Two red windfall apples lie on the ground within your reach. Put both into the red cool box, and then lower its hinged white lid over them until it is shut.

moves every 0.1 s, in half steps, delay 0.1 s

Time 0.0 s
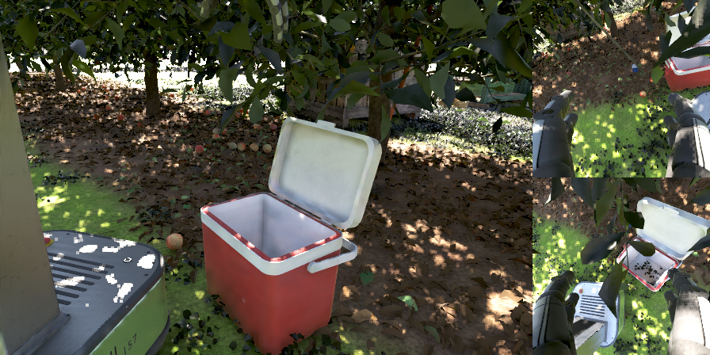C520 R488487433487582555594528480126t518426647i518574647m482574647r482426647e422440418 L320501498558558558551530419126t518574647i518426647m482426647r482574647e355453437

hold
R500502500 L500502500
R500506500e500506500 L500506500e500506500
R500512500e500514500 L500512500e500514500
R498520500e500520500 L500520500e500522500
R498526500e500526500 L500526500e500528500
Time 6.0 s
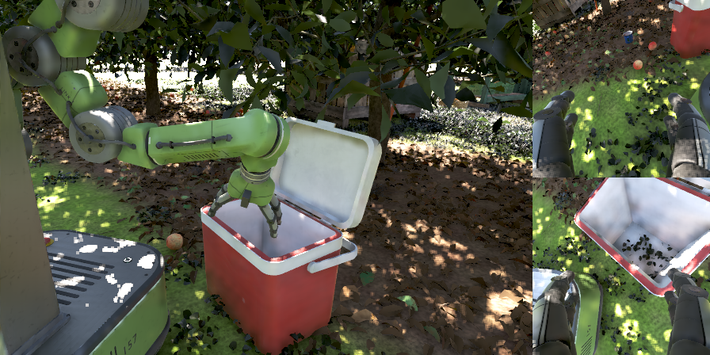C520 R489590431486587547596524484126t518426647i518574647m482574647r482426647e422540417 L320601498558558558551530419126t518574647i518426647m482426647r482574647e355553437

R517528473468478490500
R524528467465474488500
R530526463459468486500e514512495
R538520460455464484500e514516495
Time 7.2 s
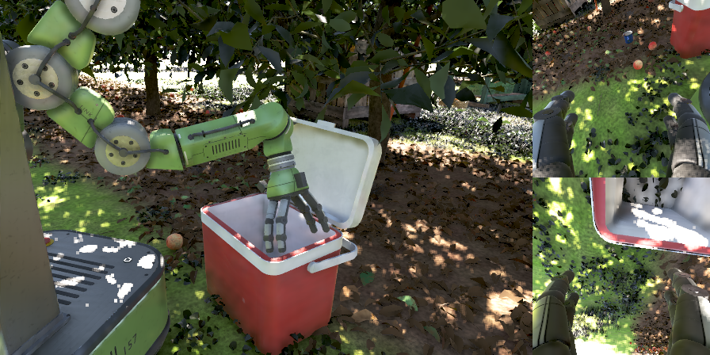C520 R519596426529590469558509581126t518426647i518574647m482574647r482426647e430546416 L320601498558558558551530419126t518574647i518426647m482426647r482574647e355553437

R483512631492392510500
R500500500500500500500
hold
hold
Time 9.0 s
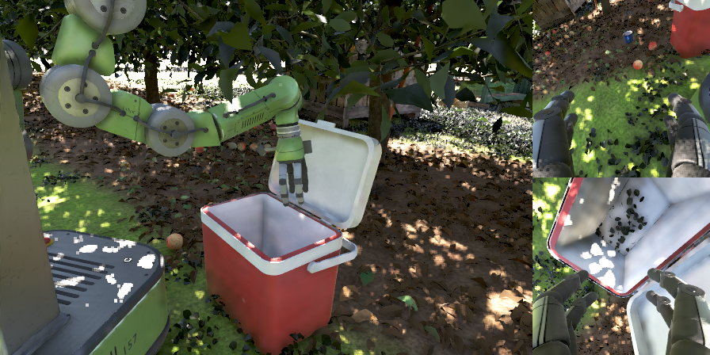C520 R519588467515599491523505597080t518448648i518544648m482543648r482456648e448539429 L320601498558558558551530419126t518574647i518426647m482426647r482574647e355553437

R435482589511490515500e503482526
R434484587511490515500t500498499
R432486587511488513500
R428490584514484507500
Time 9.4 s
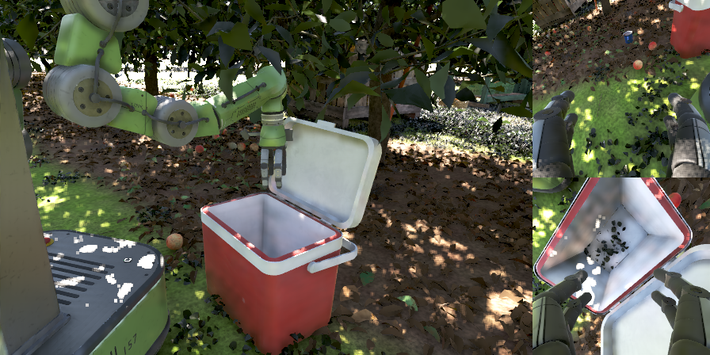C520 R503584489504600499515500599094t518445647i518555647m482555647r482445647e448536436 L320601498558558558551530419126t518574647i518426647m482426647r482574647e355553437

R424492580518480497500
R420494576522476491500
R418496574525474489500
R416498574527474487500
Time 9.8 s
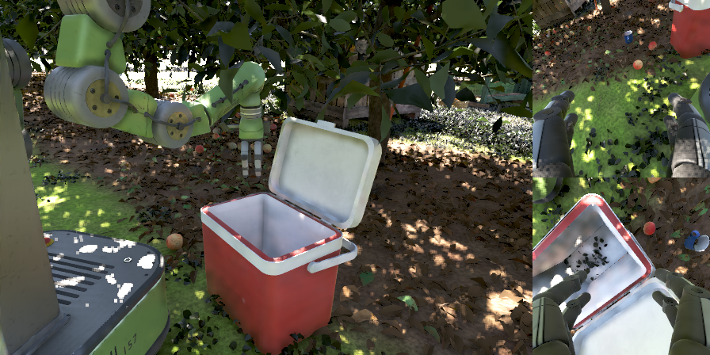C520 R487582506506599512499488599095t518444646i518555647m482555647r482445647e442540436 L320601498558558558551530419126t518574647i518426647m482426647r482574647e355553437

R414500572527474485500
R412502570527474485500e469520480 Le500502500
R412502568527474487500
R412504568527474487500
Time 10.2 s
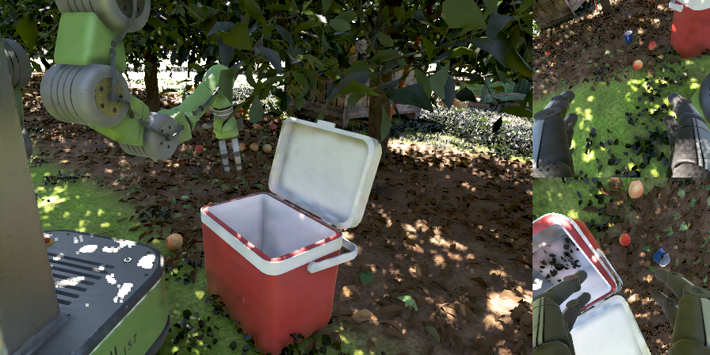C520 R471582520512595529481473594095t518444646i518555647m482555647r482445647e437544434 L320601498558558558551530419126t518574647i518426647m482426647r482574647e355553437

R413504566527474487500
R413504566527474487500
R412504568527474485500
R412504568525474485500
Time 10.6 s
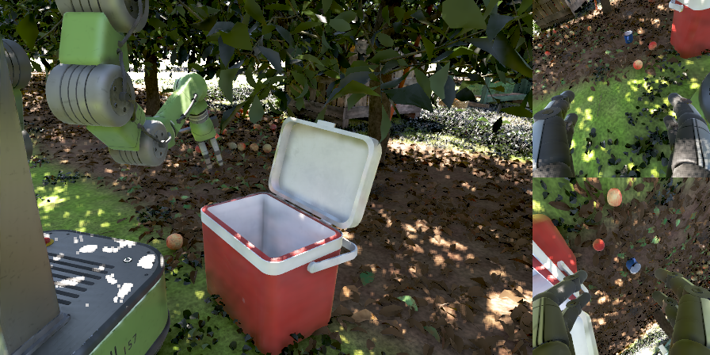C520 R453583535513587548460460583095t518444646i518555647m482555647r482445647e432548432 L320601498558558558551530419126t518574647i518426647m482426647r482574647e355553437

R412504568525474487500
R412504568527474487500
R417506566527474487500
R425504558523476487500
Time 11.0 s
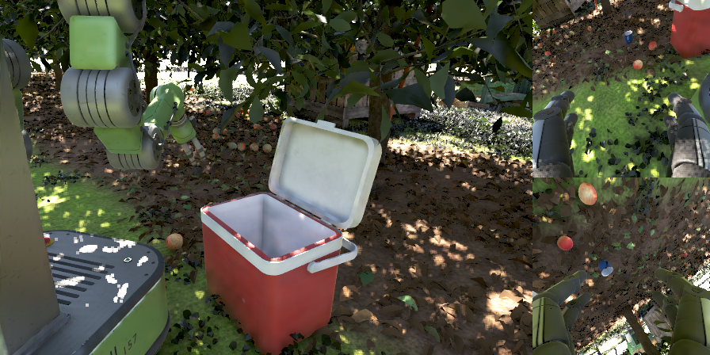C520 R434584551511576564442453566095t518444646i518555647m482555647r482445647e429551435 L320601498558558558551530419126t518574647i518426647m482426647r482574647e355553437

R437502549518480491500
R454502536516486493500
R469502524512490495500
R485500511
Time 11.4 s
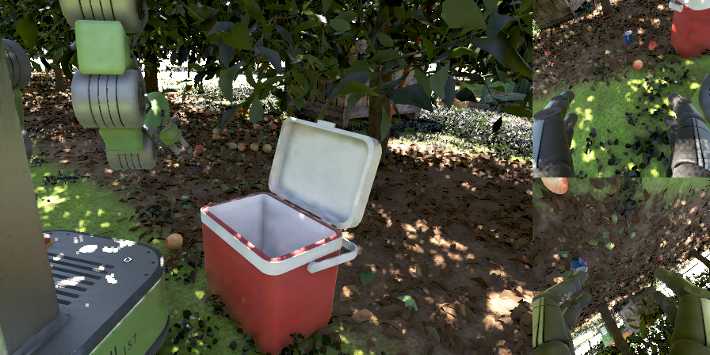C520 R419585562506565576429450549095t518444646i518555647m482555647r482445647e426553439 L320601498558558558551530419126t518574647i518426647m482426647r482574647e355553437

hold
hold
hold
hold
hold
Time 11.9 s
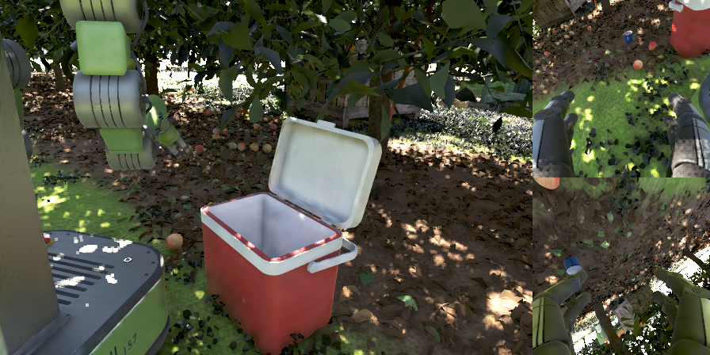C520 R418585563506564577428449548095t518444646i518555647m482555647r482445647e426553439 L320601498558558558551530419126t518574647i518426647m482426647r482574647e355553437

R502496498
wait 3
R502498500
R508498502502498494500
R520496505505498482500
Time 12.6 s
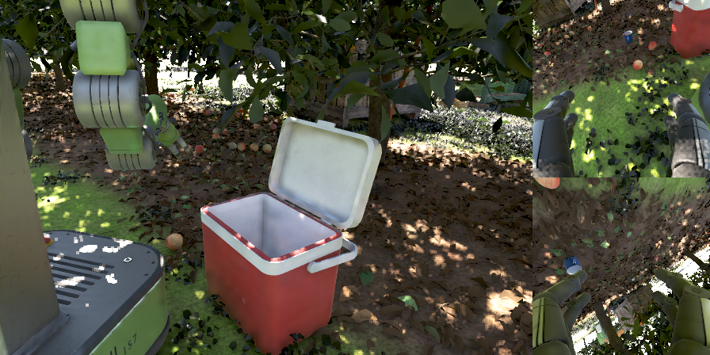C520 R419584563506564577428449547095t518444646i518555647m482555647r482445647e426553439 L320601498558558558551530419126t518574647i518426647m482426647r482574647e355553437

R534492510510496468500
R545488512512494457500
R553482515515492445500
R555474517517488433500
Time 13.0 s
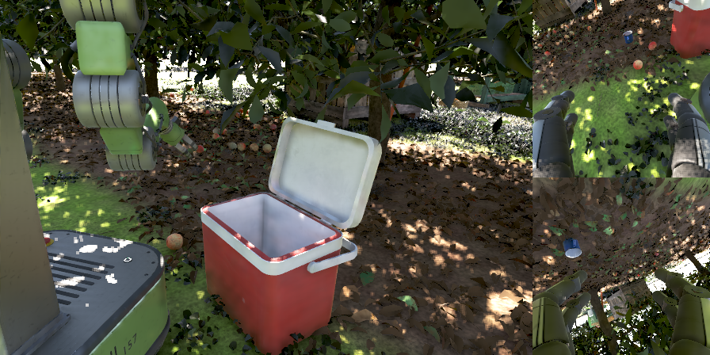C520 R427583566518555582415467541095t518444646i518555647m482555647r482445647e426554439 L320601498558558558551530419126t518574647i518426647m482426647r482574647e355553437

R551464517516484421500
R541460514515480411500
R525456513515474401500
R503458512511470392500
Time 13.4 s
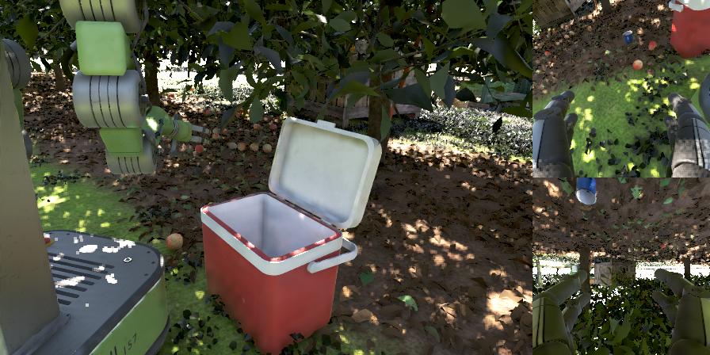C520 R437575570532530590406519527095t518444646i518555647m482555647r482445647e427556437 L320601498558558558551530419126t518574647i518426647m482426647r482574647e355553437

R480466509506466386500
R456484506502462382500
R438510499496458380500
R424538492490454379500
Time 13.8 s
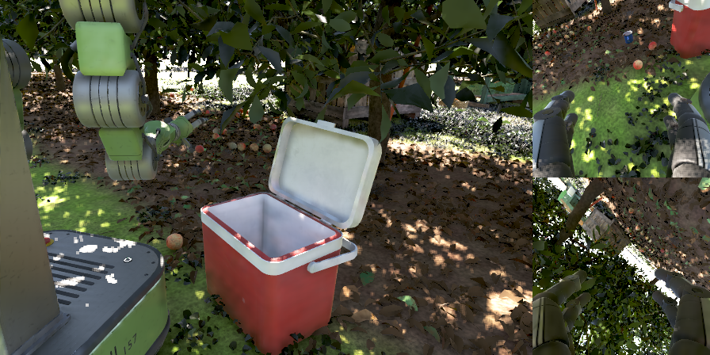C520 R431569572519503598448585507095t518444646i518555647m482555647r482445647e428559434 L320601498558558558551530419126t518574647i518426647m482426647r482574647e355553437

R421566484486452379500
R425592474482450381500
R438612465478450387500e503510486
R454630454473452393500e503510486
